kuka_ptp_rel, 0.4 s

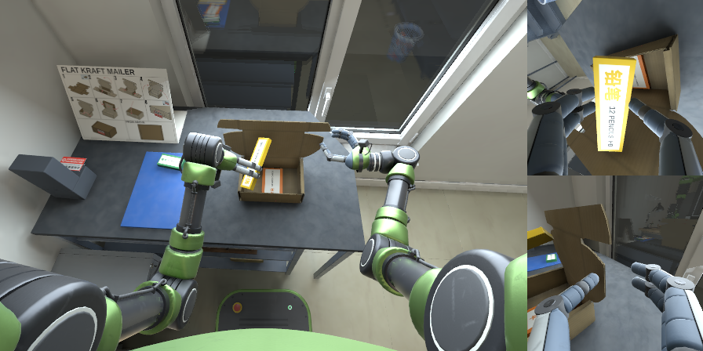R joints 25 17 70 79 -109 -8, 632 -227 1016, 72 69 -11, 70 -70 13, 46, tips 0 -32 146, 12 31 147, -12 31 147. L joints -12 3 117 -2 -94 -97, 512 45 1015, 14 -65 -75, 51 69 -51, 43, tips 0 27 145, 12 -34 147, -12 -33 146. Torso joints 710. Base. Head 0 60. Camera 101 -1 1699, 50 0 -87, 0 -100 0

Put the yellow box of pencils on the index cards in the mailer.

R: PTP_REL {A1 0.01, A2 -0.05, A3 0.10, A4 0.01, A5 -0.01, A6 0.03}
R: GRIP(45.6)
L: PTP_REL {A1 -7.13, A2 5.65, A3 -10.37, A4 -7.15, A5 9.59, A6 -25.13}
L: GRIP(28.6)
